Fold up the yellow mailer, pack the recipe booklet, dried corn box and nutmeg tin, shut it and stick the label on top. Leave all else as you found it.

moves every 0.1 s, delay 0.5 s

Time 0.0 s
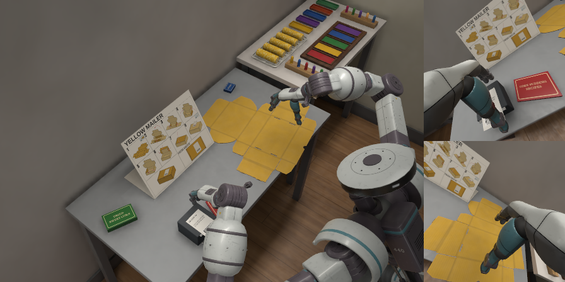C548 R586821579500600501422500563119t521486652i530630654m506630655e702812611 L506847472500600500577500436119t522514652i530370654m506370654e518847354

hold
R500498500 L500498500
R500495500e497500500 L500495500e500498502
R501490499e496499500 L500490500e501496502
R501486499e496495499 L501486500e502491502
R501482500e497490498 L501482499e503487502
R500478500e498485498 L501478499e503483501
R500475499e498482497 L500474500e503480502
R500472499e497480497 L500472500e502479504
R500471500501500500500e497479497 L500471500e501479505
R500472501e498479497 L500472500500500501500e502479503
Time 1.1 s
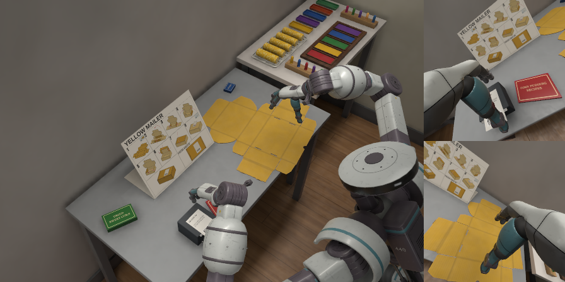C548 R587816579500600501422499563119t521486652i530630654m506630655e700810611 L506842472500600500577500436119t522514652i530370654m506370654e518844355

R500475500e500480497 L500476500e502479501
R500478500e500481497 L500478500e502480501
R500480500e500482498 L500480500e502481501
R500480500e501482498 L500480501e502482501
R500479500e500482498 L500479500e502481501
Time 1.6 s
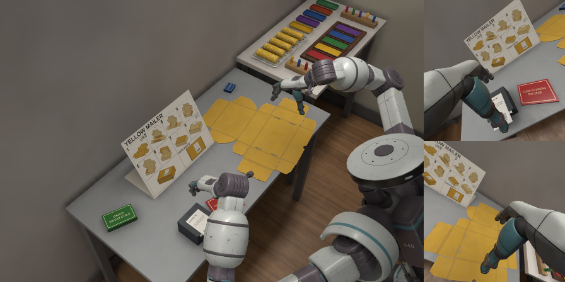C548 R587802578500600501422499563119t521486652i530630654m506630655e699800609 L506828472500600500577500436119t522514652i530370654m506370654e519833357

R500477500e500480498 L499477500e502480502
R500476500e500480498 L499476500e501480502
R500478500e500480498 L500477501e501480502
R499477501e500480498 L501477500e501480501
R499478501e500481498 L500478500e502481501
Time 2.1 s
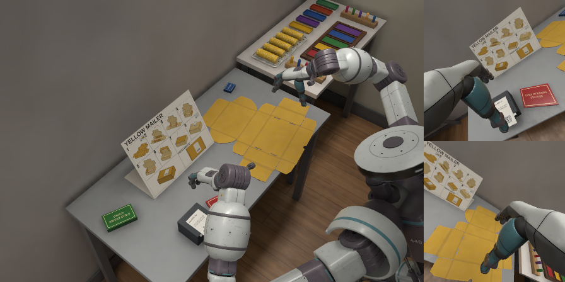C548 R587791578500600501422499563119t521486652i530630654m506630655e699790608 L506817472499600500577501436119t522514652i530370654m506370654e520823358

R500478500e500480498 L500478500e502480501
R500477499e500479498 L500477500e502479501
R500476499e501478498 L500476500e502478500
R500475500e500478498 L500475500e501478501
R500476500e501478498 L500476500e501479501
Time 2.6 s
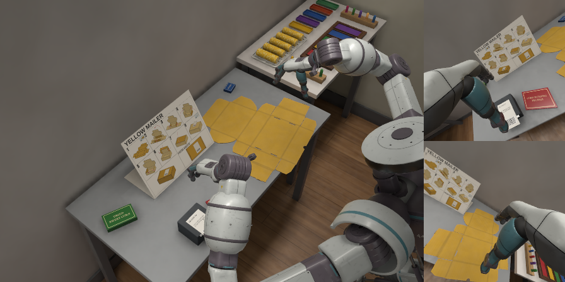C548 R587779579500600501422499563119t521486652i530630654m506630655e698779607 L506805472499600501577501436119t522514652i530370654m506370654e521813359

R500477500e501479498 L500477500e502480501
R500478500e502479498 L500477500e502479500
R500477500e502479497 L500477500e502478500
R500477500e502479497 L500477500e503479500
R500477500e502478497 L500477500e503478500
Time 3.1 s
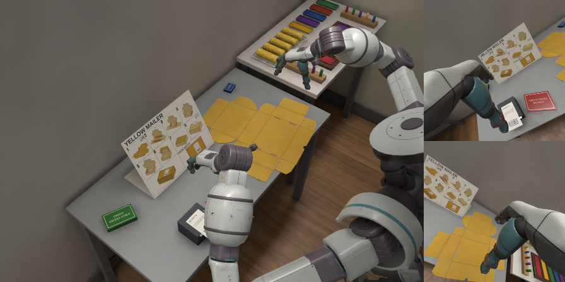C548 R587767578500600501422499563119t521486652i530630654m506630655e698768606 L506793472499600501577501436119t522514652i530370654m506370654e521802360

R500477500e503477496 L500477500e504478499
R500480500e504478496 L500480500e505478498
R500484500e506479495 L500484500e507479496
R499490501e505485496 L500490500e506485497
L500495500500500499500e503493499
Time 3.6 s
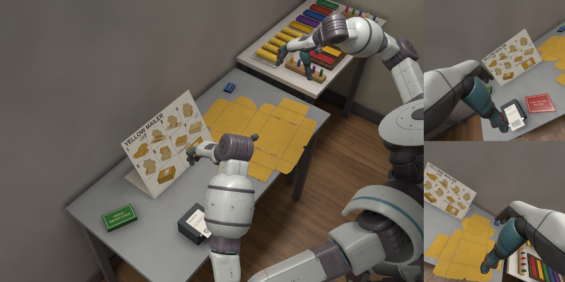C548 R587755578500600501422499563119t521486652i530630654m506630655e699757604 L506781472499600501577501436119t522514652i530370654m506370654e523790360

R499501501499500500500 L499500501e500500502
L499500501
hold
hold
R501498499
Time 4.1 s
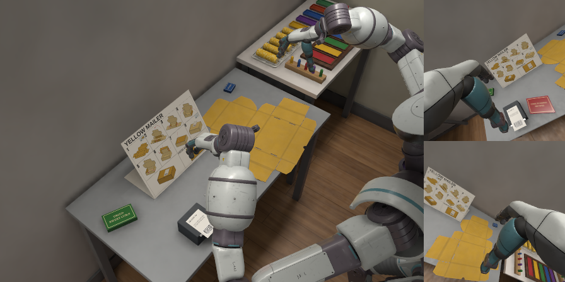C548 R587747579500600501422499563119t521486652i530630654m506630655e701748603 L506773472499600500577501436119t522514652i530370654m506370654e525782359

L500498500
B500498501
B500494503
B501489505
B501483507
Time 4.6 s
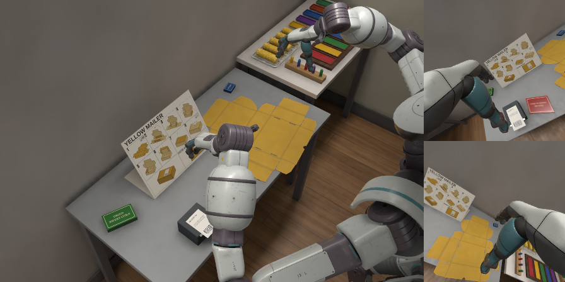C548 R586747579500600500422499563119t521486652i530630654m506630655e701748603 L506773472500600500577500436119t522514652i530370654m506370654e525782359

B502479508
B502474510
B502471512
B502468514
B503465515
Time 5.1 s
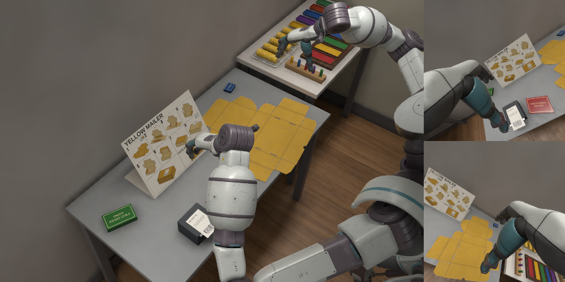C548 R586747580500600501422499562119t521486652i530630654m506630655e701748606 L507773472500600501578500437119t522514652i530370654m506370654e528782361

B503463516
B503461516
B503460516
B503460517
B503461517
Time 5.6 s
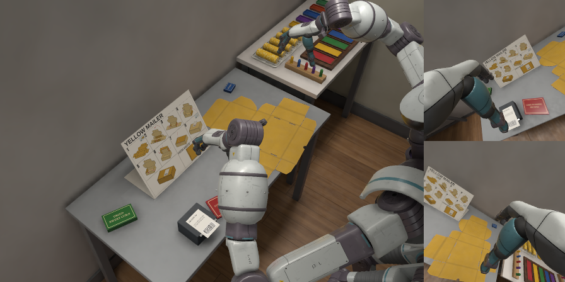C548 R589747588500600501419499559119t521486652i530630654m506630655e702748619 L513773477500600501580500440119t522514652i530370654m506370654e540782367

B503462516
B503464515
B503466515
B502469513
B502472511
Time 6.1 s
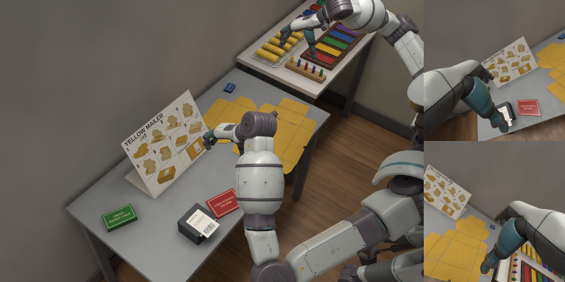C548 R591747599500600500416499554119t521486652i530630654m506630655e702748637 L523773485500600500584500445119t522514652i530370654m506370654e556782375

B502476510
B501481509
B501486506
B500491504
hold
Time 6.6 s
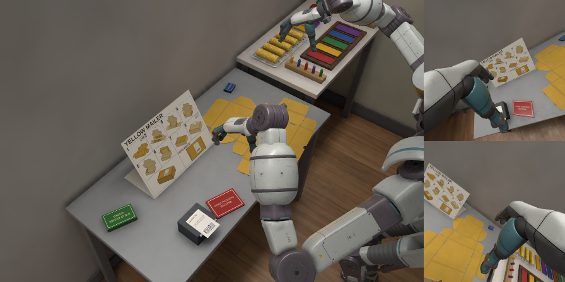C548 R593747609500600500413499550119t521486652i530630654m506630655e702748652 L530773491500600500586500449119t522514652i530370654m506370654e568782383

hold
hold
hold
hold
hold
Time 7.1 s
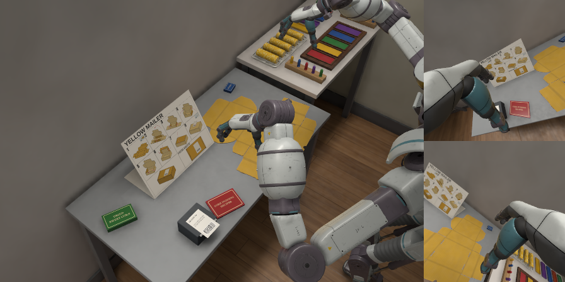C548 R593747614499600500412499548119t521486652i530630654m506630655e701748658 L533773494500600500587500451119t522514652i530370654m506370654e573782386

hold
R500501499
R499502497499499500500
R498504495497498500500
R497506493496497499500e500501500
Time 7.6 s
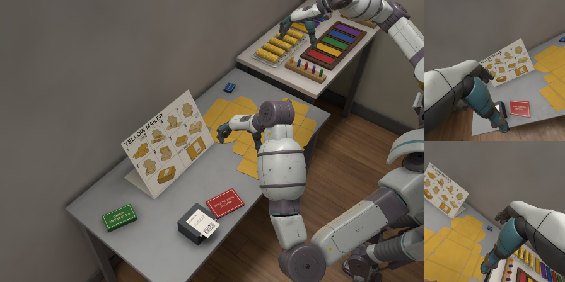C548 R593747613500600501412499548119t521486652i530630654m506630655e701748658 L533773494500600501587500451119t522514652i530370654m506370654e573782386

R496508490495496499500e500500500
R496509487494495499500e501499500
R496511485492494499500e504502501
R495511483490493500500e505503501
R495513481489493500500e504506501
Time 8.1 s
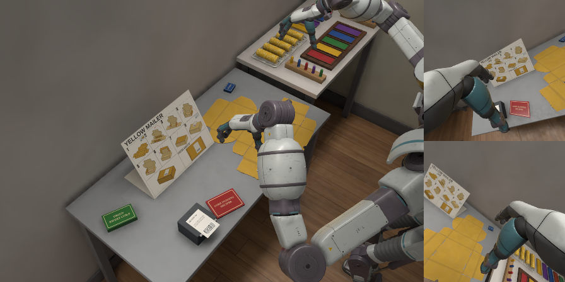C548 R593748612500600499411500546119t521486652i530630654m506630655e701749658 L533773494500600501587500451119t522514652i530370654m506370654e573782386

R495513478487493499500e503505501
R495512476486493499500e503504501
R495511474484493500500e505505501
R496511473482493500500e506507501
R496509472480493500500e506507501
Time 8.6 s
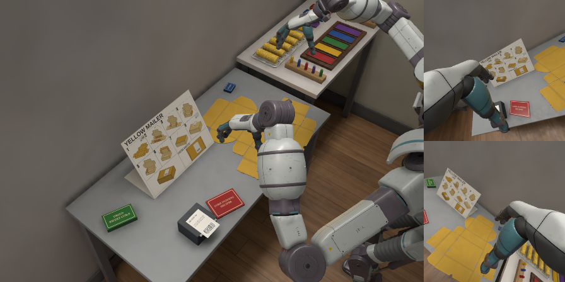C548 R591753605502599487407507537119t521486652i530630654m506630655e702749658 L533773494500600501587500451119t522514652i530370654m506370654e573782386

R496507471479494500500e505506501
R495503471477496500500e505506501
R494500472475497500500e506506501
R493497475474498501500e508507501
R491494478473500501500e508507501
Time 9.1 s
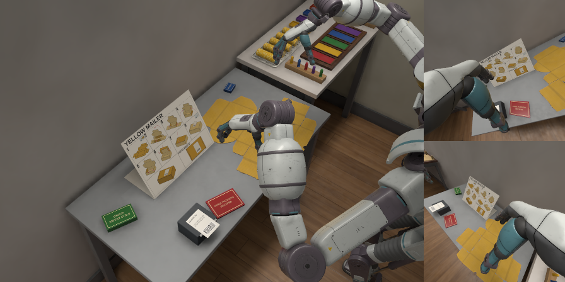C548 R589759589508592460404517520119t521486652i530630654m506630655e703752658 L533773494500600501587500451119t522514652i530370654m506370654e573782386

R489491482471503500500e508508501
R486489488470505500500e508509501
R482487495469508500500e509509501
R478487503469510499500e509508501
R475488511468513498500e507508500
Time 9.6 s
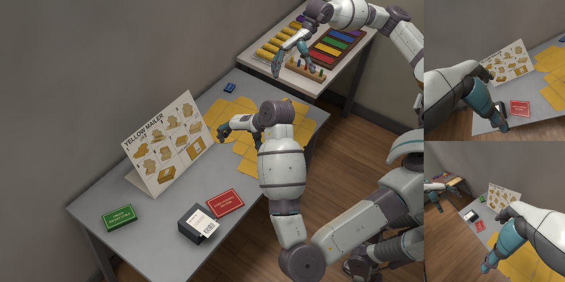C548 R587759575512572431403522506119t521486652i530630654m506630655e705754658 L533773494500600501587500451119t522514652i530370654m506370654e573782386

R472490521468516497500e508509500
R469496531469519496500e508510500
R467503541470522494500e509509500
R465511551470524492500e508509500
R466521559471527490500e509507500
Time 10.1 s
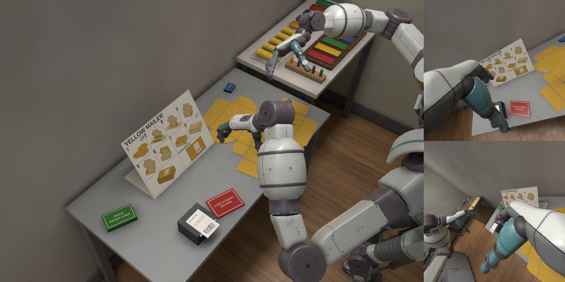C548 R577750569503523403403526503119t521486652i530630654m506630655e708759659 L533773494500600501587500451119t522514652i530370654m506370654e573782386

R469534566473529488500e509507500
R474544573474530486500e509507500
R480558577475531483500
R488567578476531481500e508506500
R497571577477531480500e508504500
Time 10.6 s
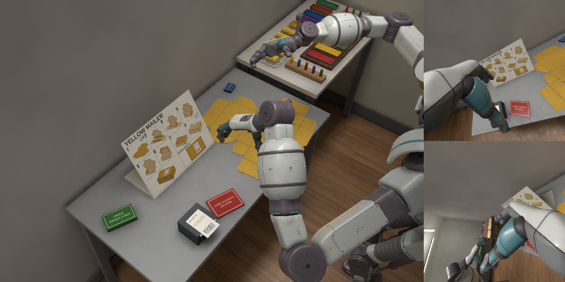C548 R559748588468473409411542519119t521486652i530630654m506630655e712763659 L533773494500600501587500451119t522514652i530370654m506370654e573782386

R505575573477530479500e507504500
R511571568476529479500e505503500
R516566562474527480500e502502500
R518559554472526482500e500501500
R519551548471525485500e498503499
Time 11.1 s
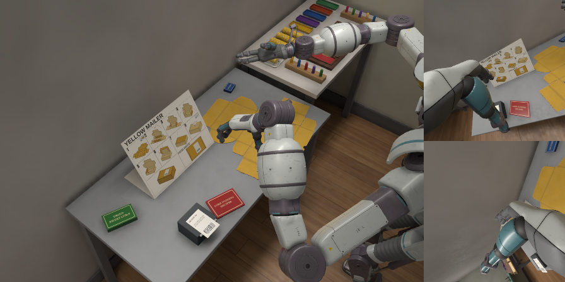C548 R546770623425458449437571532119t521486652i530630654m506630655e715766659 L533773494500600501587500451119t522514652i530370654m506370654e573782386

R518542540470524487500e496502499
R517536534469523489500e495502499
R516532527469522491500e494501500
R515527521470521492500
R515524515470521493500
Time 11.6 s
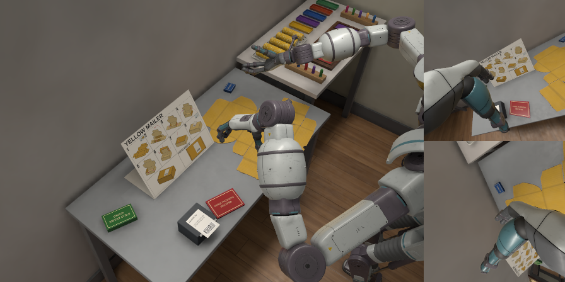C548 R550809661402482511483598510119t521486652i530630654m506630654e717769659 L533773494500600501587500451119t522514652i530370654m506370654e573782386

R515521510470520493500
R515521505470519493500
R514518501471518494500
R513515496471517494500e496501499
R511512493472516494500e494498500
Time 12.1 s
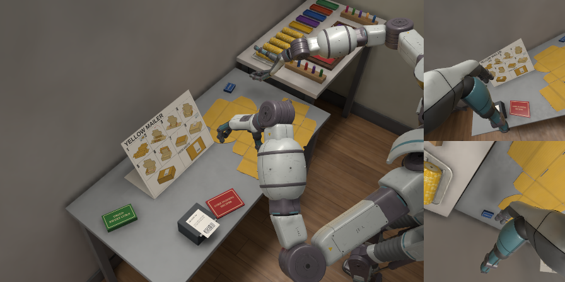C548 R558826677412512546495594466119t521486652i530630654m506630654e716769658 L533773494500600500587500451119t522514652i530370654m506370654e573782386

R509507490473515495500
R508505488474514495500
R507501487474512495500
R506499486475511495500e495500499
R506498485476510495500e496498500
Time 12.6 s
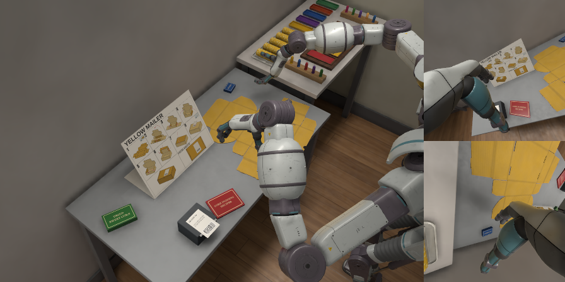C548 R568838679435553555485561423119t521486652i530630654m506630654e713770658 L533773494500600500587500451119t522514652i530370654m506370654e573782386

R505494485478509496500e497499500
R506496485479507495500e498502499
R505493485480506496500e498501499
R506495486481505496500e498501500
R507495486482504496500e499502500
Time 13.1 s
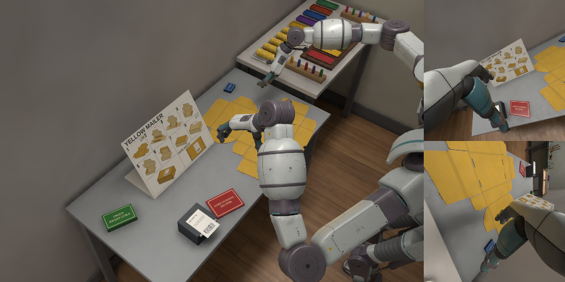C548 R572841673451578539471528408119t521486652i530630654m506630654e711771658 L533773494500600500587500451119t522514652i530370654m506370654e573782386

R507495487484503496500e499501500
R507493488486502496500e499501500
R507495489487501496500e500501499
R507495491488501497500e499501500
R505494492489501498500e499500500
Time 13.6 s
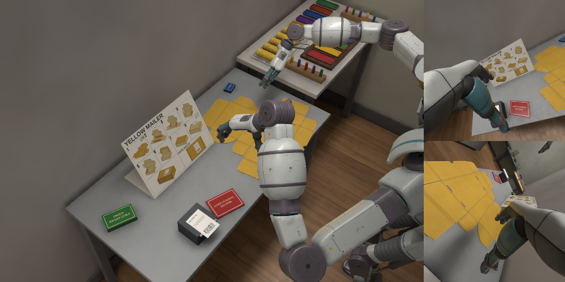C548 R576838663462592510459494409119t521486652i530630654m506630654e710771658 L533773494500600500587500451119t522514652i530370654m506370654e573782386

R505496493491500498500e500501500
R504496494492500498500e499501500
R504497495494500498500
R503496497495500499500
R502498498
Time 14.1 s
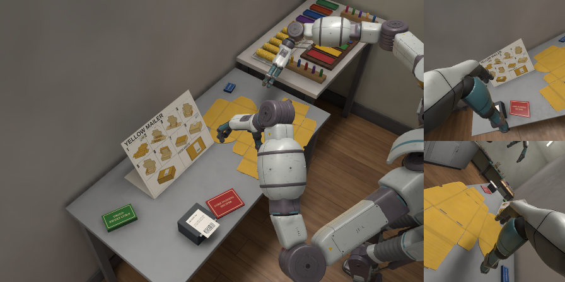C548 R579835657468594491456477413119t521486652i530630654m506630654e710771658 L533773494500600501587500451119t522514652i530370654m506370654e573782386

R501499499498500500500
hold
hold
hold
R500502500t500503501i500497501m500496500 L500506505501503501500t500497501i500503501m500503500
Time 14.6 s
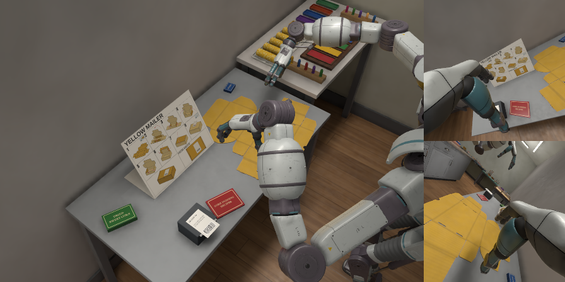C548 R582833654471593479455467417119t521486652i530630654m506630654e710772658 L533773494500600501587500451119t522514652i530370654m506370654e573782386

R500504500t500506501i500493501m500493500 L501513511501506501500t500494501i500507501m500507500
R500506499t500510501i500490501m500490500 L501519515502509501500t500490501i500510501m500510500
R499506500t500511501i500490500m500489500 L501520518502510501500t500489501i500510500m500511500
R500507499t500511500i500490500m500489500 L501522519503511502500t500489500i500510500m500511500
R500507499t500511500i500490500m500489500 L501524521503512502500t500489500i500510500m500511500
R500508499t500510500i500489500m500489500 L501526522503513502500t500489500i500511500m500511500
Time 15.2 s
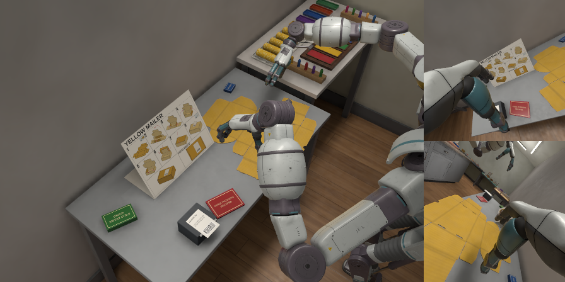C548 R582834653471593477455466418119t521487652i530628654m506628654e710772657 L533774495499600501586501449119t522513652i530372654m506371654e574784386

R500508500t500510500i500489500m500489500 L501527523503513502500t500489500i500511500m500511500
R500509500t500511500i500489500m500489500 L502528524503514503500t500489500i500511500m500512500
R500509500t500510500i500489500m500489500e497499500 L502528524504514503500t500490500i500511500m500512500
R499509500t500509500i500489500m500489500e497500499 L502529525504515502500t500491500i500511500m500512500
R499509500t500509500i500489500m500488500 L501530525504515502500t500491500i500511500m500511500
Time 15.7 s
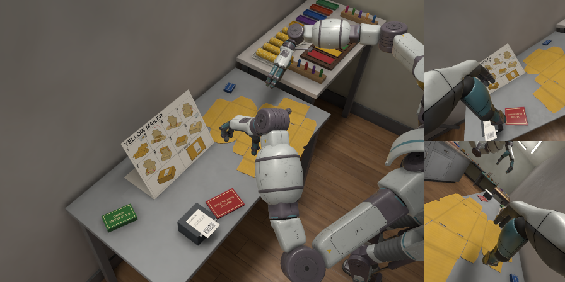C548 R582837653471593477455466418086t522504653i530611655m506612654e710774657 L534785505497600505575505434087t522496653i530389655m506388654e576791388

R500510499t500509500i500489500m500488500 L501530525504514502500t500491500i500511500m500511500
R500509499t500509500i500494500m500489500 L501530525504514503500t500491500i500506500m500510500
R500508500t500510500i500494500m500495500 L501528524504514503500t500490500i500506500m500505500
R500509500t500499500i500498500m500499500 L501528523503514502500t500499499i500503499m500501499
R500508500t500506498i500491498m500497499 L501527523503514502500t500490498i500511498m500504499
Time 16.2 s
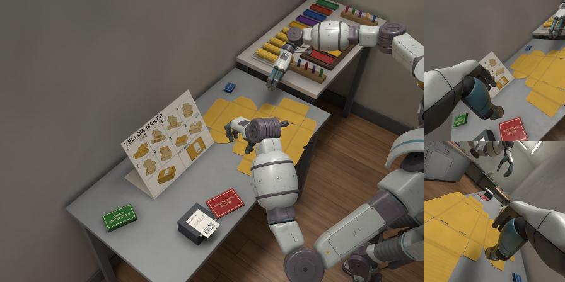C548 R582841653471593477455466418055t522519653i530594655m506595654e709775657 L534799518495599511555512418054t522481653i530406655m506406654e578800391

R500508500t500501500i500498500m500498500 L501527523503514502500t500499500i500502500m500502500
R500507500t500505500i500499500 L501527524504514502500t500497501
R500507499 L501527525504515503500t500498500i500501500m500501500
R499507499t500507499i500496499m500498499 L501528526504516503500t501487497i500508498m500504499
R499508499t500502500i501500500m500501500 L501527527504516503500t500499500i500499500m500499500
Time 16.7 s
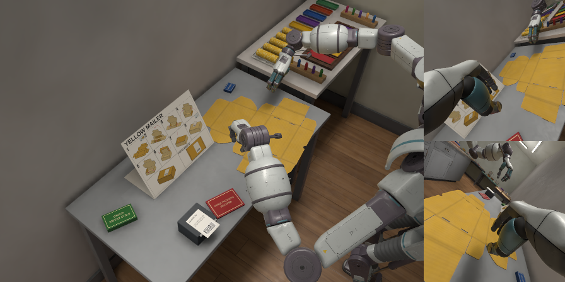C548 R582846653471593477455466418035t522529654i530584655m506584655e708778656 L535814530495598518532519407033t522470653i530417654m506416654e579809397

R500508500i500501500m500501500 L501528528504516503500t499503501
R500507500 L501528528504516503500
R500507500t500499500 L501528528503516502500
R500507500 L501528527503516502500t500501500
R500508500e498500500 L500527525503515503500
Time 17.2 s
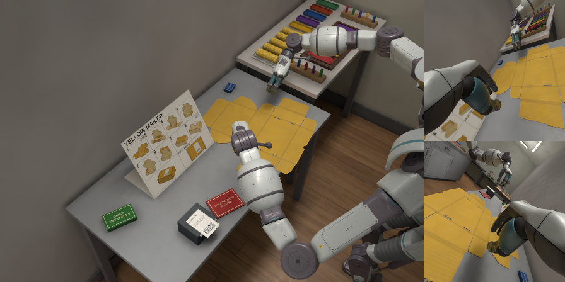C548 R582850653471593477455466418025t522535653i530580654m506581654e707780655 L535828543496597525506526404018t522460652i530424653m506420654e580817407

R500508500 L500527523503514503500
R500508499 L501525521503513502500
R500508500 L501525519503511502500
R500510499 L501524515502509502500
R500510499 L501523512501507502500
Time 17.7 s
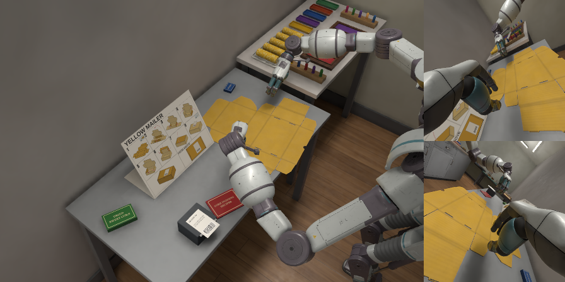C548 R581853652471593477455466418027t522535653i530582654m506582654e707781655 L536841556500595531480531407027t521466653i530418654m506418654e579822420

R500511499 L500521509501504501500
R500511500 L500521505500502500500
R500514499 L501521502500501500500
R500516499 L501520501
R500519499 L501519501e503503501
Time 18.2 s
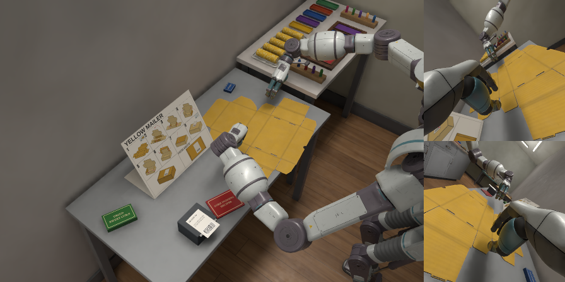C548 R581857652471593477455466418027t522534653i530582654m506582654e705782655 L536854567503593536459534415028t521466653i530418654m506418654e580827434

R500518500 L499517500
R499516499 L499514500
R500514499e497512496 L500511500
R500507500e499509497 L501506500
L501502500
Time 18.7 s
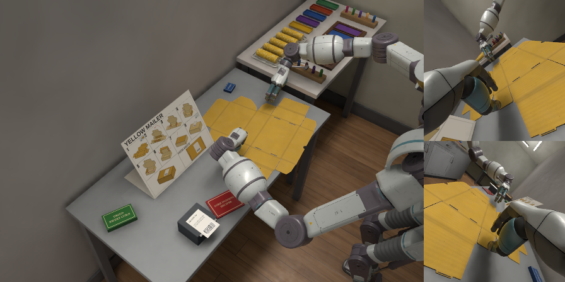C548 R581865652471593477455466418027t522534653i530582654m506582654e703787653 L536866570504593537455535418028t521466653i530418654m506418654e582831439

Rt500497501
Rt500496501
L500502501
R498503497t500495501 L501502504t501501500
R497503494 L503502506
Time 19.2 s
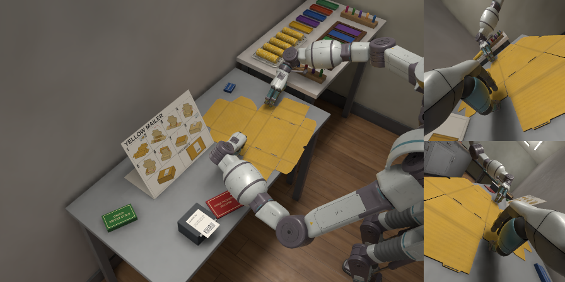C548 R581870652471593477455466418025t521537652i530582654m506582654e702791651 L536871570504593537455534418027t521465653i530418654m506418654e583831439

R495503492t500495501 L504502508t502501500
R495503492t501497501 L504501509
R495501492 L503499508
R495497494 L503495507
R496488495t502499501 L502487505
R496479495t502501500 L502478505
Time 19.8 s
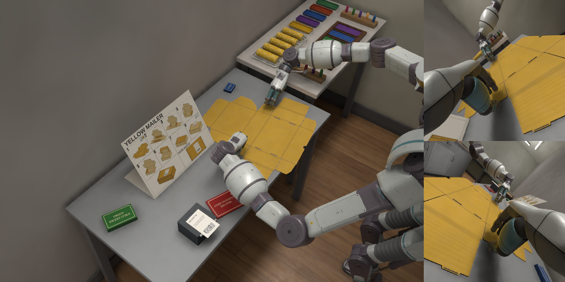C548 R581870651471593478455466418028t521534653i530582654m506582654e702791651 L537871571504593536455534417027t521466653i530418654m506418654e583831440

R496473492t501504500e504486505 L504473507t500498500
R495475489 L507474510t499499500
R491477485t499502499 L509478515
R489482482t499502499i500499500m500499500 L510482519t499499500i500501500m500501500
R487486479 L511486522t500497500
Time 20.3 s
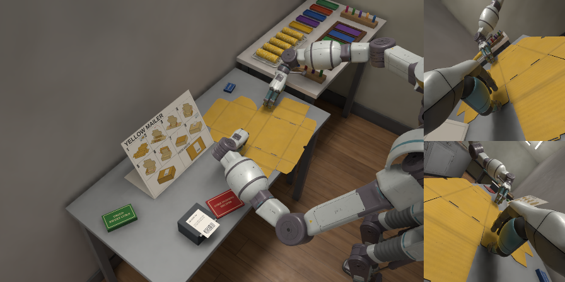C548 R579869648472593477455466418032t521529654i530582654m506582654e703790652 L539869574504593536455534417029t522468653i530418654m506418654e583832442

R487490477t500502500 L513490524t500493499i500504499m500502500
R486497474e491499499 L515497526t500498500i500502500m500502500
R485503474t500508498i500495499m500498499e489501498 L515503526t500497499i500502500m500501500
R485515477t500502500i500497500m500497500e487507496 L512513524t501489497i500507498m500504499
R487525482t500504500i500496500m500496500e486513494 L509524520t500499500i500501500m500502500
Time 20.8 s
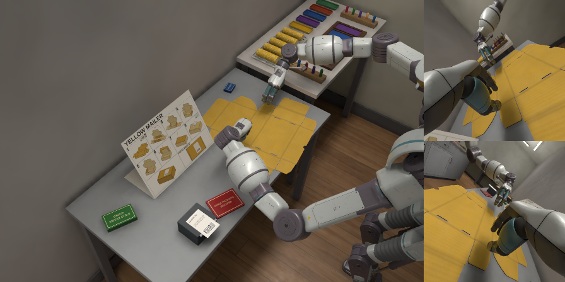C548 R575855640471593477455466418027t522534653i530582654m506582654e703785653 L543856581504593536455534417027t522466653i530419654m506418654e580828447

R491532485i500497501m500496501 L508532517t499503500m500499500
R493532488t500502500i500498500m500499500 L506532513t500498500i500502500m500501500e508507510
R497524493t501510497i500493498m500497499 L505524507t499503502i500499501m500500501e506505506
R498510497t500498500i500501500m500501500 L502511502t500502501m500500501
R499489498 L501490501t500498500i500502500m500502500
